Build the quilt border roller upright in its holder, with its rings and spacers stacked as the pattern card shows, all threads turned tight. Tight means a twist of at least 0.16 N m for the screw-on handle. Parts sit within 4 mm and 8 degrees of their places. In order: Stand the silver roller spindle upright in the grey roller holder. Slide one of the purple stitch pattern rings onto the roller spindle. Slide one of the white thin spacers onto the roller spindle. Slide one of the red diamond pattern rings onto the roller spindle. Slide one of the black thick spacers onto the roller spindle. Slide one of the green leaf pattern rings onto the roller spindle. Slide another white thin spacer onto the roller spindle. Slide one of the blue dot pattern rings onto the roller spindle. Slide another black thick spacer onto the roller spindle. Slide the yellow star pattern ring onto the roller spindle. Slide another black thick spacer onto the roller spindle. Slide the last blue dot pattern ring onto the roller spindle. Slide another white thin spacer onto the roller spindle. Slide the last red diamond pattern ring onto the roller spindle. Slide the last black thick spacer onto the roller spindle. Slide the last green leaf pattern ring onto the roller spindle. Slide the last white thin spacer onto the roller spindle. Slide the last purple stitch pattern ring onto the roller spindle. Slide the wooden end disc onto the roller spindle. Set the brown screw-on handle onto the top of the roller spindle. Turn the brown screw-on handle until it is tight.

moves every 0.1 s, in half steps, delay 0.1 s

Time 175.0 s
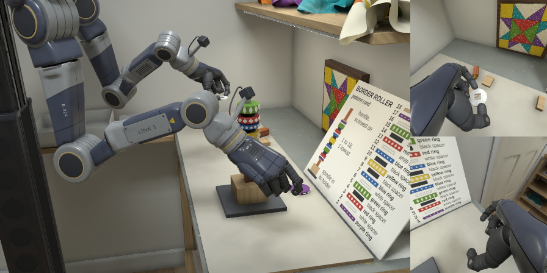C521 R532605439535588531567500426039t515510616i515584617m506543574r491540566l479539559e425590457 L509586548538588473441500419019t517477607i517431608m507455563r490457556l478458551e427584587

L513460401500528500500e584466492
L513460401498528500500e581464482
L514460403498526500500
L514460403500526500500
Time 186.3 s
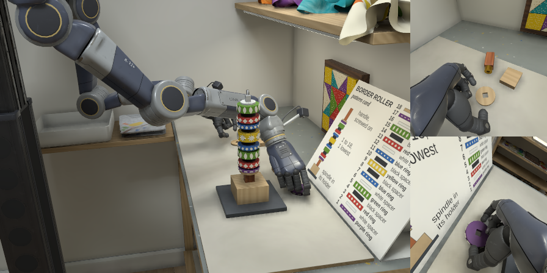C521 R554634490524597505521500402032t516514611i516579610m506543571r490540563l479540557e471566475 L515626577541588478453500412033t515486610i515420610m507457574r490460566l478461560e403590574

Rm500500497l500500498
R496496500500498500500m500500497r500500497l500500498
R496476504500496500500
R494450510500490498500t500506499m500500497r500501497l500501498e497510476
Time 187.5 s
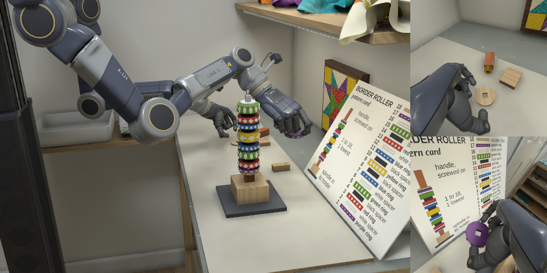C521 R552593500531594517563493423032t516515610i516578610m506545563r490542556l478542551e466573460 L515626577541588478453500412033t515486610i515420610m507457574r490460566l478461560e403590574

R484410495496464490500e496498466
R479414487496464494500e498496466
R473420479496464498500e500494466
R469426473494464502500
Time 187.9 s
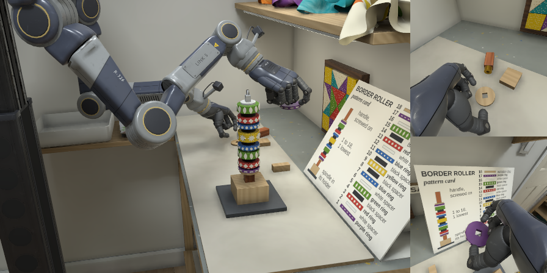C521 R547574498530593522581488443032t516515610i516578610m506545563r490542556l478542551e465572452 L515626577541588478453500412033t515486610i515420610m507457574r490460566l478461560e403590574

R466434466494464504500
R462442462494464508500
R458452458494464510500
R454460452495464512500
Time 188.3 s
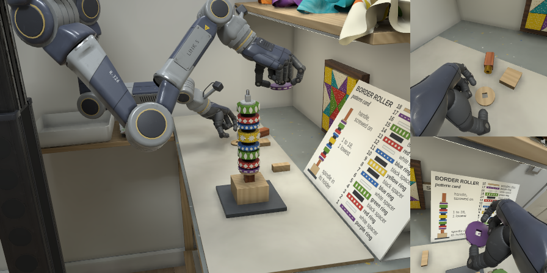C521 R539562490519595525594490467032t516515610i516578610m506545563r490542556l478542551e465570444 L515626577541588478453500412033t515486610i515420610m507457574r490460566l478461560e403590574

R450472448495464512500
R447484444497466512500
R449498442498466510500e470506457
R451508442498466508500
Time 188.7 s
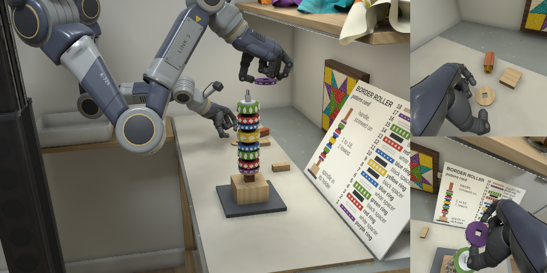C521 R528558478504597525600497493032t516515610i516578610m506545563r490542556l478542551e461570436 L515626577541588478453500412033t515486610i515420610m507457574r490460566l478461560e403590574

R458512452498472504500
R468512465500480502500
R483508483500490502500
R494502494
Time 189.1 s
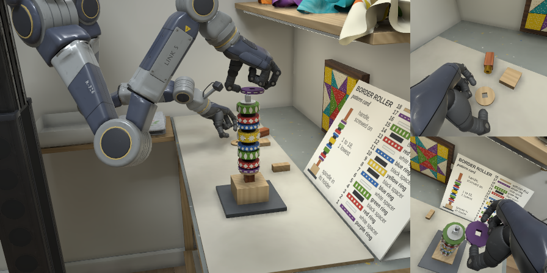C521 R521561470499597525600499508032t516515610i516578610m506545563r490542556l478542551e455573432 L515626577541588478453500412033t515486610i515420610m507457574r490460566l478461560e403590574

hold
hold
R497496516502502498500 L508510502
R495492532504502496500 L520524505
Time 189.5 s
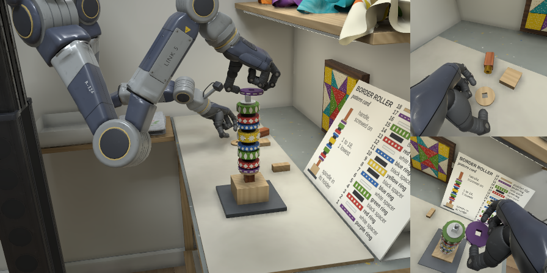C521 R521561471499597525600499508032t516515610i516578610m506545563r490542556l478542551e454573433 L516627577541588478453500412033t515486610i515420610m507457574r490460566l478461560e404590575

R494494544506504496500 L522532507
R494498546506504496500 L520532505
R494504536506504496500 L512530501
R495508520504502496500 L504524502
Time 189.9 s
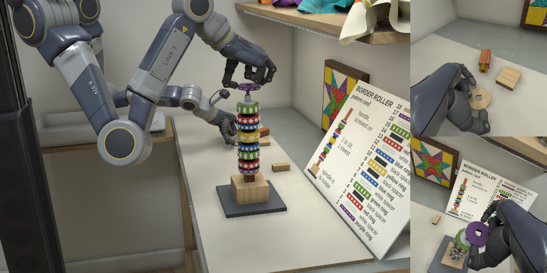C521 R520561480502596529600496505032t516515610i516578610m506545563r490542556l478542551e454575436 L521634578541588478453500412033t515486610i515420610m507457574r490460566l478461560e409589581

R496512508 L498514500
R498518502
R500520500
R500518500 Lt499501500
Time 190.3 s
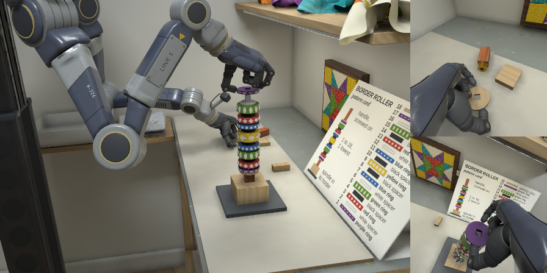C521 R520564481503595530600495505032t516515610i516578610m506545563r490542556l478542551e451578438 L521635578542588478453500412033t516486609i516420610m507457574r490460566l478461560e409589581

R498516500 Li500499500
R498516500
R498512500
R498508500 Li499499500
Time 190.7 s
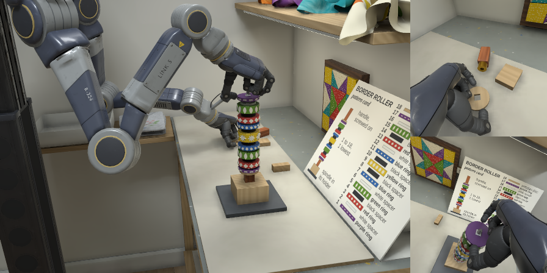C521 R520568481503595530600495505032t516515610i516578610m506545563r490542556l478542551e448580439 L521635578542588478453500412033t516486609i516420610m507457574r490460566l478461560e409589581

R498506500
Lt498501501i499499501
hold
hold
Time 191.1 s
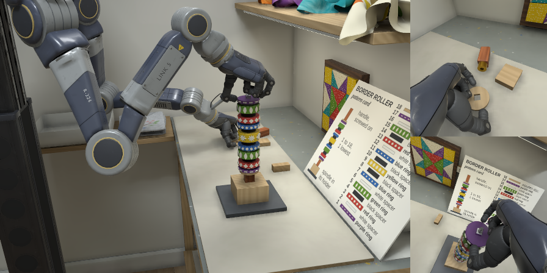C521 R520568481504595530600495505032t516515610i516578610m506545563r490542556l478542551e447580439 L521635578542588478453500412033t516486609i515420610m507457574r490460566l478461560e409589581

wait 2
R498498502
hold
Lt498501501
Li499498501
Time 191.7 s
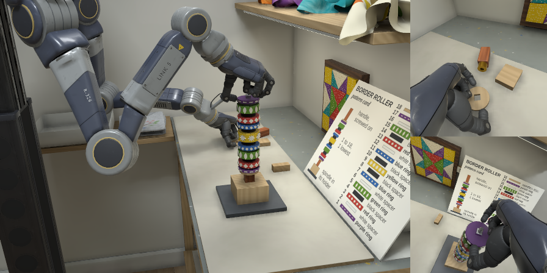C521 R520568481503595530600495505032t516515610i516578610m506545563r490542556l478542551e448580439 L521635578542588478453500412033t516486609i515420610m507457574r490460566l478461560e409589581

hold
Rt501504500i500496499r500501500 Lt500496498i501503498
Rt500501500i500499500 Lt500495497i501504497
Rt500499501i500501501r500499500
R498498502t499498503i500502504r500499500 Lt500497499i500503499
Rt499498504i500502504
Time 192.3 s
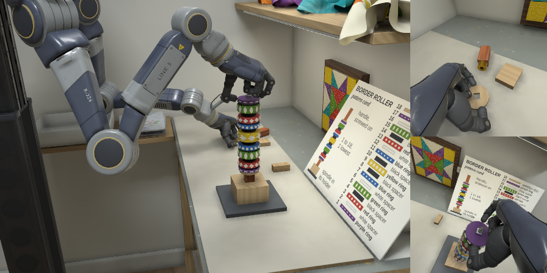C521 R520568481504595530600495505033t516514611i516579610m506545563r490542556l478542551e448580439 L521636578541588478453500412027t516482607i516423607m507457574r490460566l478461560e409589581

Lt500496499i500505499m500500498r500499498l501500498
Rt501499502 Lt500494499i501506499m500500497r500500497
Rt501500501 Lm500500497r500500497l501500497
R498498498 Lm500500497r500500497
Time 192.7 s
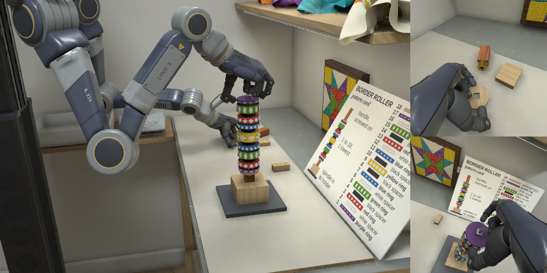C521 R520568481503595530600495505036t516512615i516581614m506545563r490542556l478542551e448580439 L521636578541588478453500412026t516482606i516424607m507457571r490460563l479461558e409589581

R499494486t500501499 Lm500500497r500500497l501500497
R499490472 Lt500494499m500500497r500500497
R500488454 Lm500500497r500500497l500500498
R499490438502500500500t500499500i500501501m500499504r500500503l501498502e493494476 L498496498m500500497r500499497l500500498
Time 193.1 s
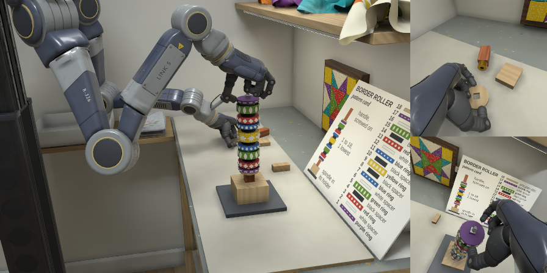C521 R520567477503595530600495505035t516513614i516581614m506545563r490542556l478542551e448580438 L521636578541588478453500412026t516482607i516424607m507457568r490460560l479461555e409589581

R493506426510500504500t499498500i499502501m500498507r500499504l500499502 L498478492500502500500e502500508
R486522419516500505500m500498507l500499504 L497456480500506500500m500500497r500499498l500499498e502498510
R482530421518502505500i500501500m500500506r500499506l500499503 L496438458500510500500
R483530427518502505500t500499500m500500505l501497504 L495428434500516500500
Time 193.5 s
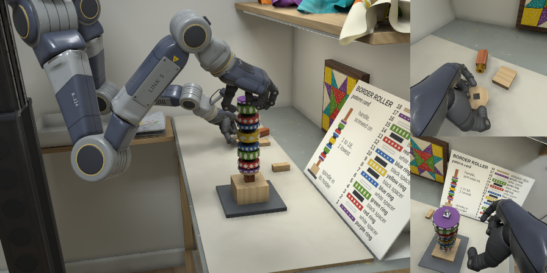C521 R518570459501592539600497504037t515511614i515583615m506543571r490540561l478540555e440582435 L521627573540588477450500414026t516481607i516424608m507456564r490459557l479460552e409589581

R485526443514500505500r500500504l501498503 L494426422500520500500m500499499r500499499l500499499
R490518458510500506500r500500502l501500504 L496428420500522500500
R495508480l500500502 L496430420498520500500e541490522
R498502494r500500501l500500501 L494430420498520500500m500499500r499498499l500499499e551486524
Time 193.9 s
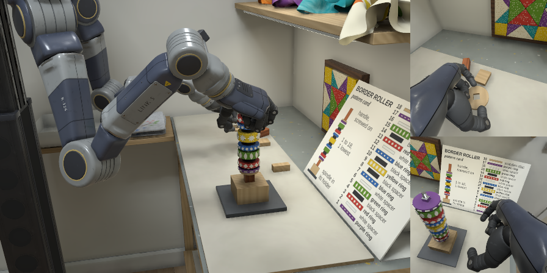C521 R516574450498588547600500504038t515510614i515583615m506543574r490540566l479539559e436583435 L520612556536588471437500422026t516481607i516424608m507456563r490459556l478459551e415587584

L494430418500520500500e559482519
L494430418500520500500e567478513
L494430418500520500500e570474507
L494432416498520500500e574470501
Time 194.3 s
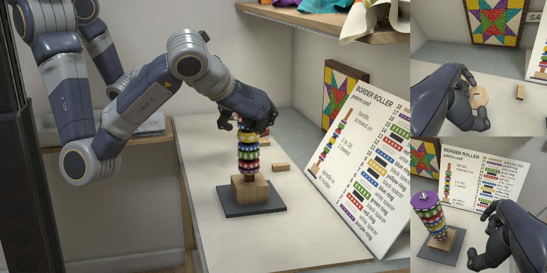C521 R516575450498588547600500504038t515510614i515583615m506543574r490540566l478539559e436583435 L518597538532589466426500432027t516481607i516424608m507455563r490457556l478458551e429583587

L494432416498520500500e576468493
L494432416500520500500e577464482
L494432416500520500500e575460475
L494434416500520500500e573458467
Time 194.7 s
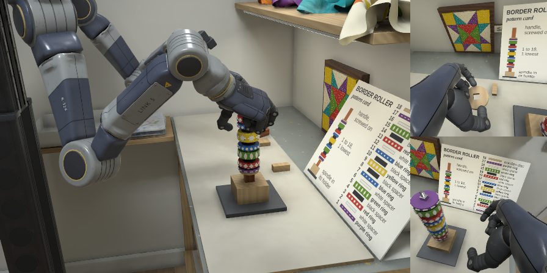C521 R516575450498588547600500504038t515510614i515583615m506543574r490540566l478539559e436583435 L517582519526588461417500444027t516481607i516424608m507455563r490457556l478458551e446575583

L496434416500520500500e568456461
L498436414498520500500e562452455
L498440414498520500500e554450451
L500446418500518498500e546454450
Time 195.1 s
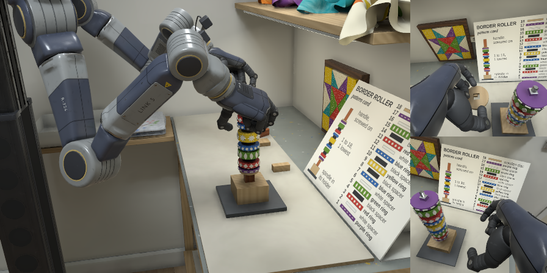C521 R516574450498588547600500504038t515510614i515583615m506543574r490540566l478539559e436583435 L517569499520588458410500457027t516481607i516424608m507455563r490457556l478458551e460564573

L501456434500514498500e534462456
L500468452498510500500
L499482476498506500500
hold
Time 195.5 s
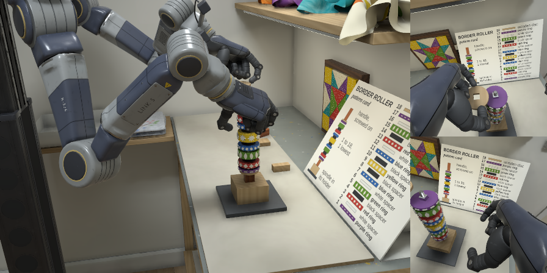C521 R516575450498588547600500504038t515510614i515583615m506543574r490540566l478539559e436583435 L517562488517588456407500464027t516481607i516424608m507455563r490457556l478458551e465559566

hold
hold
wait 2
L496500502
L496500504
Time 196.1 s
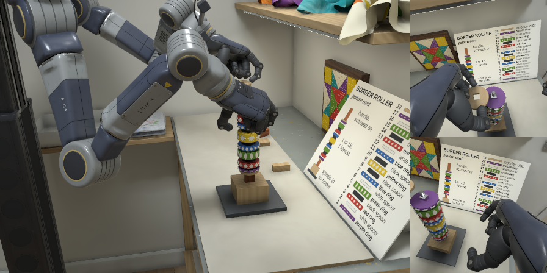C521 R516575450498588547600500504038t515510614i515583615m506543574r490540566l478539559e436583435 L517562488517588456407500465027t516481607i516424608m507455563r490457556l478458551e465558566

hold
hold
hold
L502494490498500498500
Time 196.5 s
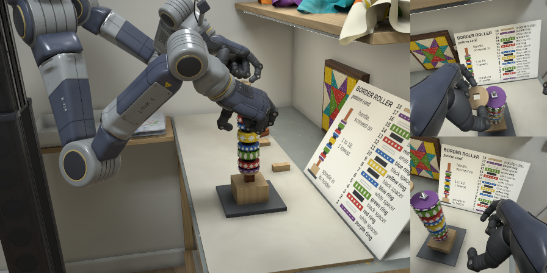C521 R516575450498588547600500504038t515510614i515583615m506543574r490540566l478539559e436583435 L517562488517588456407500464027t516481607i516424608m507455563r490457556l478458551e465558566

L507492476496502498500
L511494467496502498500
L511498467496502496500
L507502476
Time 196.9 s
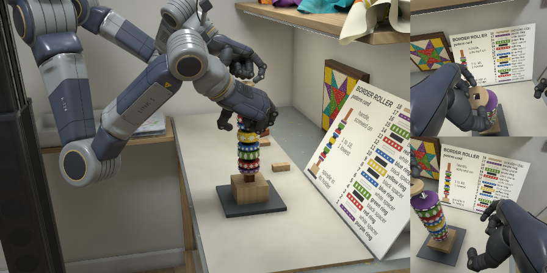C521 R516575450498588547600500504038t515510614i515583615m506543574r490540566l478539559e436583435 L520561482517587453406500466027t516481607i516424608m507455563r490457556l478458551e466557562

L503506488498502498500
L500512496
L498518500
L498518502
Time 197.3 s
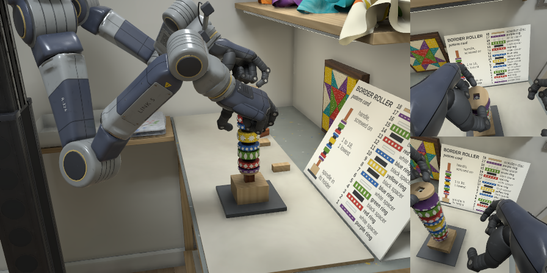C521 R516575450498588547600500504038t515510614i515583615m506543574r490540566l478539559e436583435 L520564479518586452406501467027t516481607i516424608m507455563r490457556l478458551e465558561

L498516502
L498512502
L496508502
L496504502
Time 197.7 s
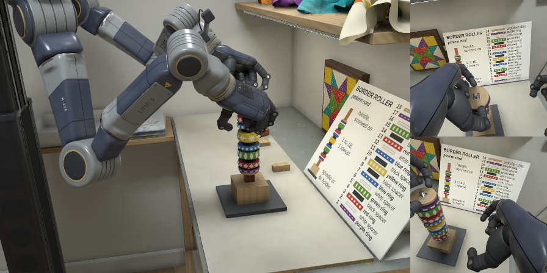C521 R516575450498588547600500504038t515510614i515583615m506543574r490540566l478539559e436583435 L521567479518586452406501467027t516481607i516424608m507455563r490457556l478458551e464559561

hold
L498500502
hold
Lt501496499i500504498
Lt500499500i500502500
Lt499501500i500499500
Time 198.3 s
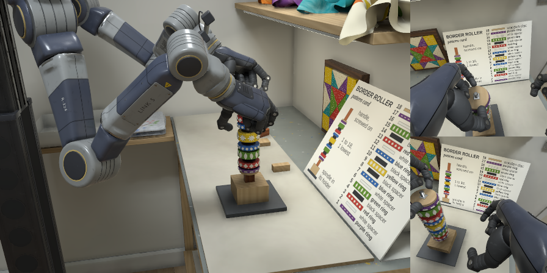C521 R516575450498588547600500504038t515510614i515583615m506543574r490540566l478539559e436583435 L520567479518586452406501467027t516481607i516424608m507455563r490457556l478458551e464560562

L498496502t499502500i500498500
Lt499504502i499496502
Lm500501502r500501502l500501501
Lt500503502m500501506r500502504l500501503
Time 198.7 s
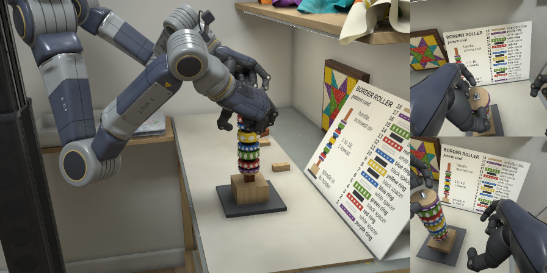C521 R516575450498588547600500504038t515510614i515583615m506543574r490540566l478539559e436583435 L521567480518586452406501467030t516483607i516422608m507455563r490457556l478458551e464560562

Lr501503505l501502506
Lm500500506r500501506l501501504
L496498502m500500505
L496496504m500501505r500500504l500500502e504496506
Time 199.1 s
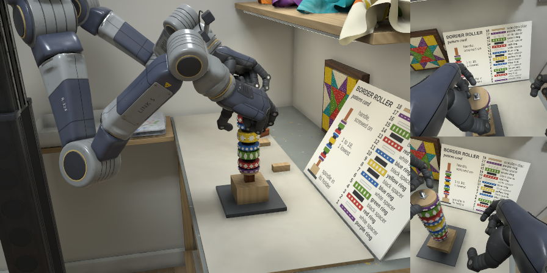C521 R516575450498588547600500504038t515510614i515583615m506543574r490540566l478539559e436583435 L521567480518586452406501467033t516486609i515420610m507456570r490460562l478460556e464560562

L491494518r500500502e501500514
L488490535r500500502e495508526
L485492557502502500500l500500502e488516543
L486500577504508498500e481522559
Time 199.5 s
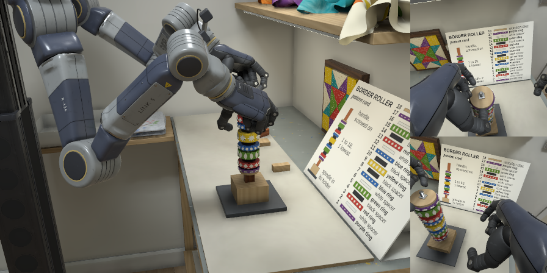C521 R516575450498588547600500504038t515510614i515583615m506543574r490540566l478539559e436583435 L519566484518586452406501467033t516486609i515420610m507457574r490460565l478460558e463561567

L500516586510518498500l501500501
L514534589516526495500
L520544589520530495500l501501501
L522544589520532495500e459516572
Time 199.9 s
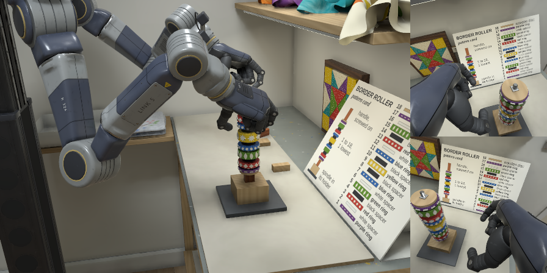C521 R516574450498588547600500504038t515510614i515583615m506543574r490540566l478539559e436583435 L520570501514589457403505478033t516486609i515420610m507457574r490459566l479460559e458566579

L522544589518532493500e459510568
L522544589518530493500e459508562
L520544589520530495500e462504554
L520544589520530495500e466498550
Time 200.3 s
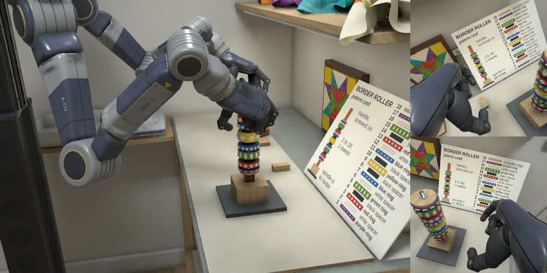C521 R516575450498588547600500504038t515510614i515583615m506543574r490540566l478539559e436583435 L525581523509595469401511506033t516486609i515420610m507457574r490460566l479461560e447569597

L520544589518530493500e470494547
L522542589518532493500
L522544589520532493500
L520544589520530493500
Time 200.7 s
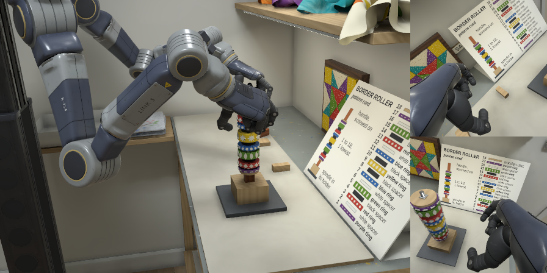C521 R516575450498588547600500504038t515510614i515583615m506543574r490540566l478539559e436583435 L530591542507598480406513530033t516486609i515420610m507457574r490460566l479461560e441567606

L520544589520530493500
L520544587520530495500
L520544587520532495500
L520544589518532493500
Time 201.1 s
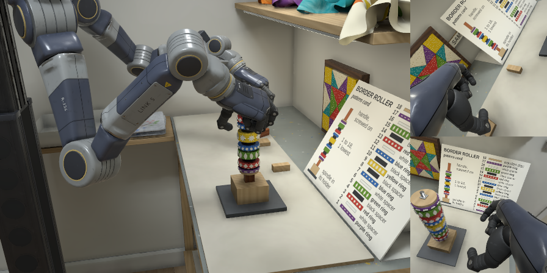C521 R516574450498588547600500504038t515510614i515583615m506543574r490540566l478539559e436583435 L535601562508599493416511553033t516486609i515420610m507457574r490460566l479461560e439564611

L520544589518530493500
L520544587520530493500e516478507
L518544583520530493500
L518540581518530493500
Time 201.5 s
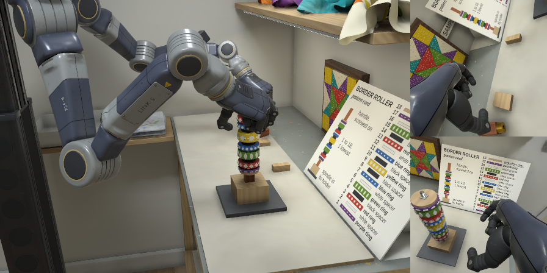C521 R516574450498588547600500504038t515510614i515583615m506543574r490540566l478539559e436583435 L540611582512599504430505572033t516486609i515420610m507457574r490460566l479461560e442560613

L513532563514524495500
L508522546512516495500
L503512524508510498500
hold
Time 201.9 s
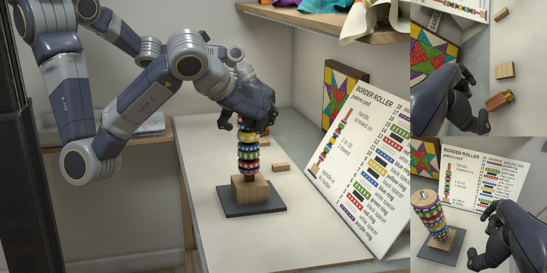C521 R516575450498589547600500504038t515510614i515583615m506543574r490540566l478539559e436583435 L543618594516598511442501581033t516486609i515420610m507457574r490460566l479461560e446558611

hold
hold
hold
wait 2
L498498498
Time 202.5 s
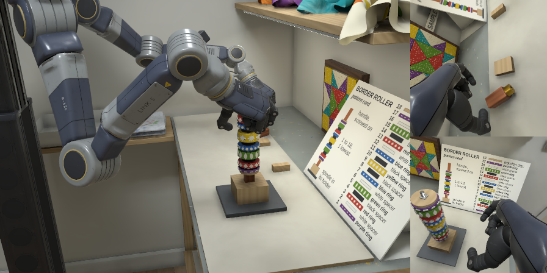C521 R516574450498588547600500504038t515510614i515583615m506543574r490540566l478539559e436583435 L543618595517598512443500582033t516486609i515420610m507457574r490460566l479461560e446558611

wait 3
Lt500501501i500499502
Lt501504507i499493509
Lt501512513i499484514
Lt500520513i500479511
Lt498520506i501485504
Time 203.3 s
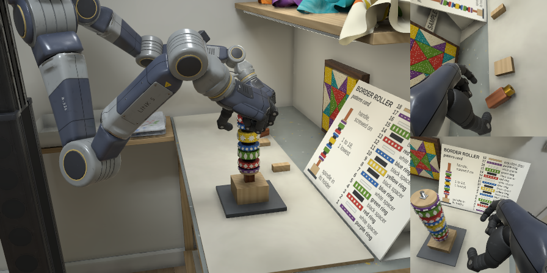C521 R516574450498588547600500504038t515510614i515583615m506543574r490540566l478539559e436583435 L543618595517598512443500582055t517499623i514402624m507457574r490460566l479461560e446558611

Lt500513500i501493499
Lt499506499
hold
hold
L498506500t500498501i500501500
